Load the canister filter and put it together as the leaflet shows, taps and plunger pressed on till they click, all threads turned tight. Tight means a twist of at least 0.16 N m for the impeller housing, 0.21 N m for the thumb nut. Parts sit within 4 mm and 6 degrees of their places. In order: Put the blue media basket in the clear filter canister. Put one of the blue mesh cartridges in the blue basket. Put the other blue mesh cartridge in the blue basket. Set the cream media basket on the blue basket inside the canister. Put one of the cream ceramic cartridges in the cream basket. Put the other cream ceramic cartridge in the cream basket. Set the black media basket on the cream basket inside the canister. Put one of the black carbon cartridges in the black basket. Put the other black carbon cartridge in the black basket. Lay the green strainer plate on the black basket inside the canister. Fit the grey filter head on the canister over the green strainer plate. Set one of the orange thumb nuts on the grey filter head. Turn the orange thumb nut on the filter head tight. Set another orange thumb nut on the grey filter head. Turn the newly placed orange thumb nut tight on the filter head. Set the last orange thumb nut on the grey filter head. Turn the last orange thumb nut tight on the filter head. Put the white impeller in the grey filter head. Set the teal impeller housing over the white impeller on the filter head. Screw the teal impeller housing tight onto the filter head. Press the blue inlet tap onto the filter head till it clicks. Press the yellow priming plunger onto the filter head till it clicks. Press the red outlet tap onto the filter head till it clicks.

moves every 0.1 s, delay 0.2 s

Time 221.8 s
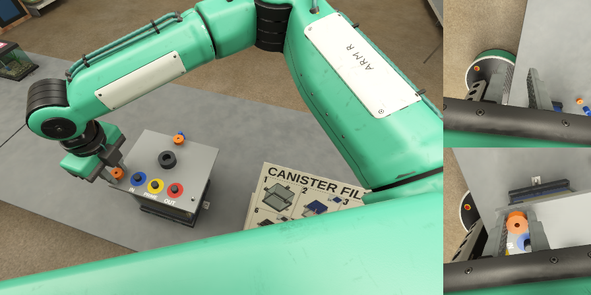C555 R437610310499600500544500590026e522534342 L359580298500600500531500595028e338552212

R502500499501556500500
R502500499501556500500
R502500499500556499500e496489495
R502500499500556499500
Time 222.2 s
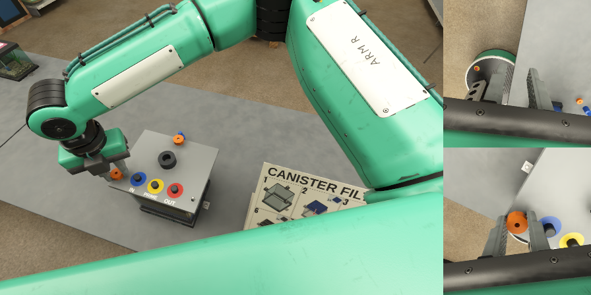C555 R437610310499600500596501527026e521529340 L359580298500600500531500595028e338552212

R502500499501557499500
R502500499501557499500e494486492
R502500499501552499500
R502500499500533499500
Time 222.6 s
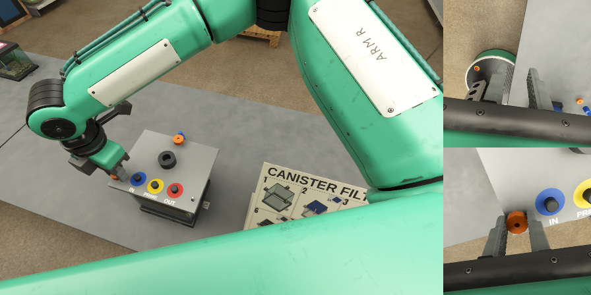C555 R437610310499600500585500447026e520524338 L359580298500600500531500595028e338552212

R502500499500513500500
hold
hold
R501499499500500500500
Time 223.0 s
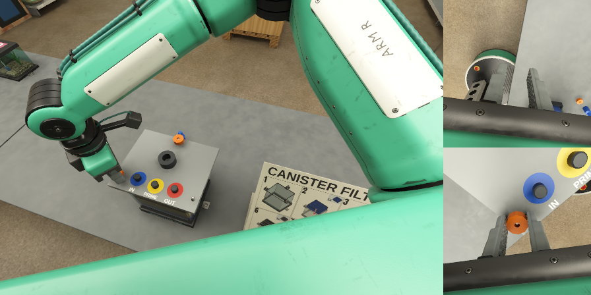C555 R437610310499600500557500418026e519519336 L359580298500600500531500595028e338552212

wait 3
R502499499500498500510
R502500499500494500508
R502500499500476500500
R501499500500457500500
